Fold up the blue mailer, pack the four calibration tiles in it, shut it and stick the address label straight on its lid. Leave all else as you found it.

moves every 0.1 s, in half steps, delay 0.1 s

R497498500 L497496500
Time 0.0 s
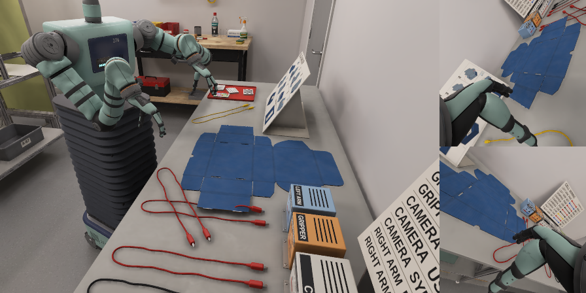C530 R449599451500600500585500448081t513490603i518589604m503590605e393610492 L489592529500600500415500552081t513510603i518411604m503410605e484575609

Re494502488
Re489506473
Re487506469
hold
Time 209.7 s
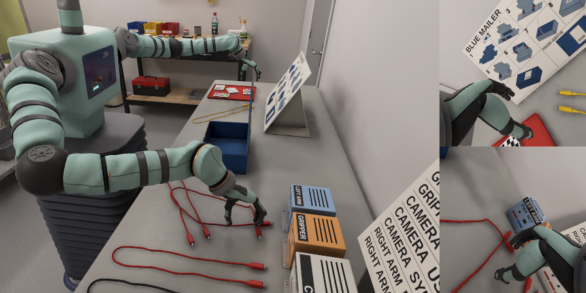C530 R520623373501599486600500509053t513506605i518572605m504572605e427569351 L544599599501600500400501507067t512500604i518421605m503421605e448561593

hold
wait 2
Rt500498500i499503500m500494498
Rt500492500i498509500m500481490
Rt500486499i496514499m501468472
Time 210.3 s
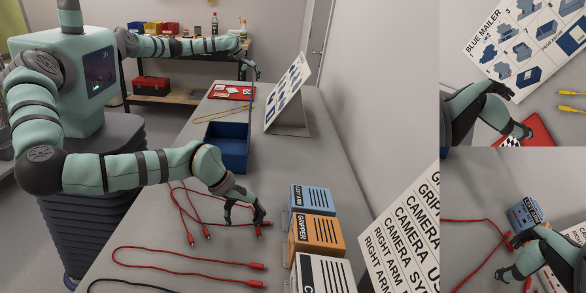C530 R519622373501599486600500509053t513506605i518573605m504570605e427569351 L544599599501600500400501507067t512500604i518421605m503421605e448561593

Rt500486499i496513499m501474466
Rt500490499m501485470
Ri499503499
Rm501498492
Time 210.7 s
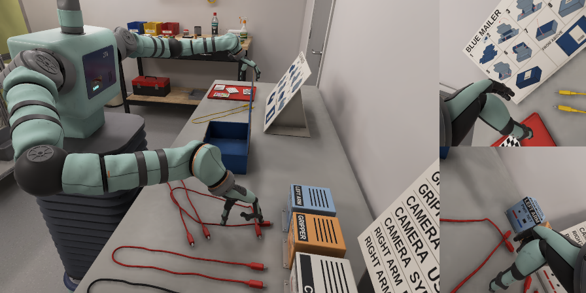C530 R519622373501599486600500509060t513491604i513588604m505538570e427569351 L544599599501600500400501507067t512500604i518421605m503421605e448561593

hold
hold
hold
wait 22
R503498500t500506501i500495501
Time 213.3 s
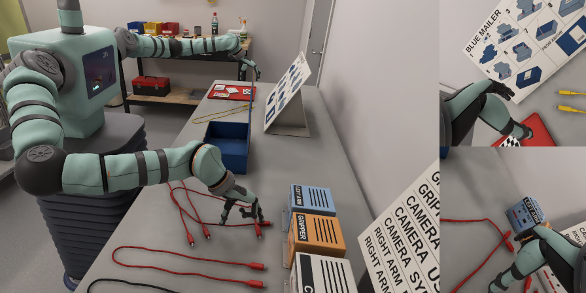C530 R519622373501599486600500509060t513490603i513589604m506536562e427569351 L544599599501600500400501507067t512500604i518421605m503421605e448561593

R507500498t500510499i499488496
R510500498501500498500t500513494i500483489
R510500498503502500500t500513488i500486487
R510502498t500511488i501490491
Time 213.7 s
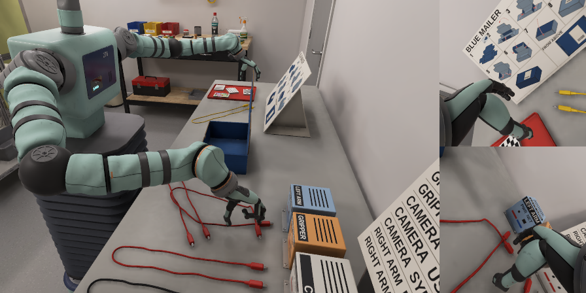C530 R521623373501599487600500509040t513502601i513572597m506536562e428569351 L544599599501600500400501507067t512500604i518421605m503421605e448561593

R510502498t501511492i501490497
R508500496t501510496i501494499
R508500496501502498500t500508499i500495500
R508502496t500504499
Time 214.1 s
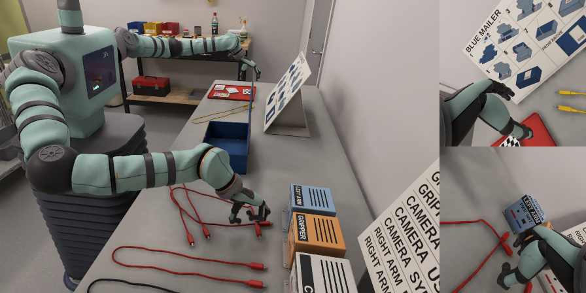C530 R524624372501599487600500508021t514515591i514562591m506536562e430570353 L544599599501600500400501507067t512500604i518421605m503421605e448561593

R510500498t500501500i500498500
R510500498
R510500498502502501500t500498500
R510502498503502500500t500501499i501497499
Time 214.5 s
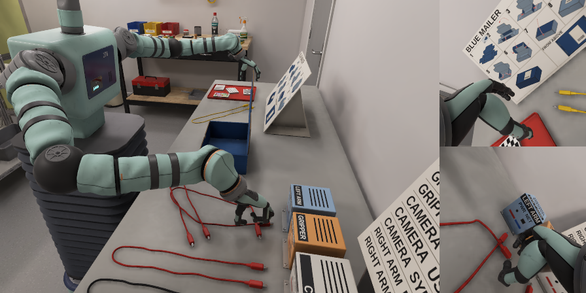C530 R526625372501599488600500507018t514518591i514560591m506536562e432571354 L544599599501600500400501507067t512500604i518421605m503421605e448561593

R510502498t500502500i500499500
R508500496t500502500i500498500
R508502496500502500500i499502500
R504508498
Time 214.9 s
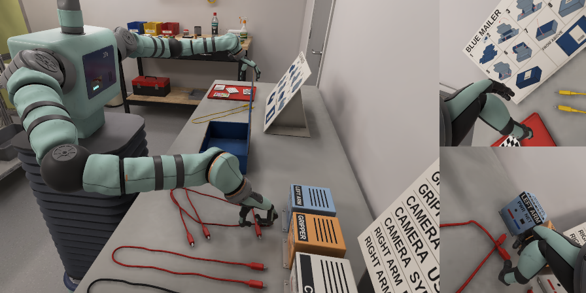C530 R529626371501599489600500506016t514519590i514558591m506536562e434571356 L544599599501600500400501507067t512500604i518421605m503421605e448561593

R500514500
R498516499
R498516499
R496514499
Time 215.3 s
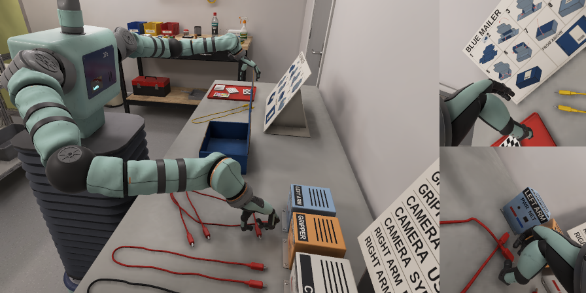C530 R530629371501599489600500506016t514519590i514560591m506536562e435573357 L544599599501600500400501507067t512500604i518421605m503421605e448561593

R496512499
R497508500
hold
R498500499
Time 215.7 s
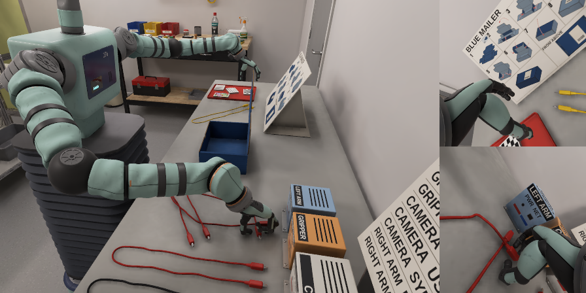C530 R529632371501599489600500506016t514519590i514560591m506536562e435575358 L544599599501600500400501507067t512500604i518421605m503421605e448561594

Rt500503500i500498501
Rt501505500i501496501
hold
Ri501495500
Ri500495500 L497494497
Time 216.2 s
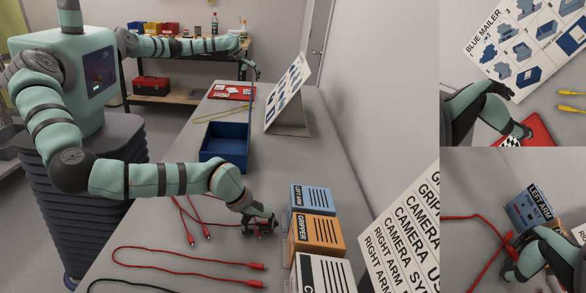C530 R530632371501599489600500506011t514523590i515557591m506536562e435575358 L544599599501600500400501507067t512500604i518421605m503421605e448561593

Rt500501500
Rt500502500i500496501
Rt500503500i500496501
Rt500503500i500496501
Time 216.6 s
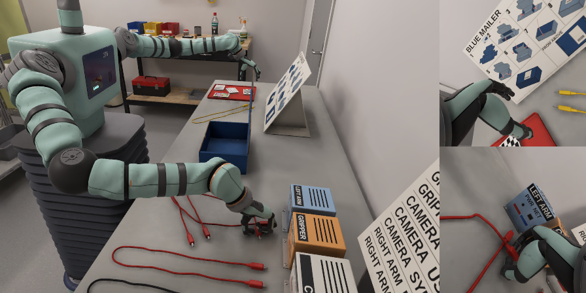C530 R530632371501599489600500506006t515525590i515551591m506536562e435575358 L544599599501600500400501507067t512500604i518421605m503421605e448561594

Rt500503500i500496501
Rt500498500i500500501
Rt500501499i500498499
Rt501505497i501495497m500500498
Rt501507496i501494496m500500497
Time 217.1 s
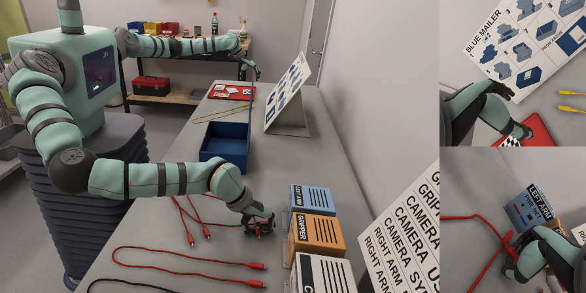C530 R530632371501599489600500506004t515526591i515549592m506536562e435575358 L544599599501600500400501507067t512500604i518421605m503421605e448561594

hold
Rt500507498i501493498m500500497
Ri501493497m500500497
hold
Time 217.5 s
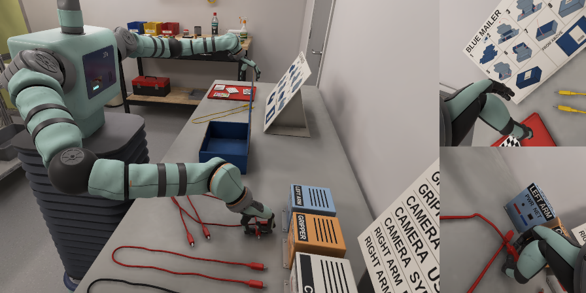C530 R530632371501599489600500506002t515528589i515548591m506536559e435575358 L544599599501600500400501507067t512500604i518421605m503421605e448561594

Rm500500497
R498498499
R497492500
R497484500500498500500m500501498
